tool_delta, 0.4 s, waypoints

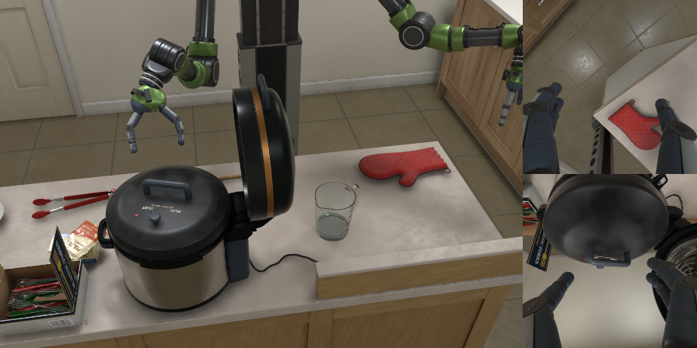R -283 798 1059, 20 69 -69, 96 -1 27, 103, tips 0 -61 145, 12 60 147, -12 60 146. L 769 933 1380, 6 100 -4, -59 0 -81, 126, tips 0 75 145, 12 -74 147, -12 -74 147. Camera 1179, -1 65 76, 100 2 0

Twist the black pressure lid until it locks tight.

done
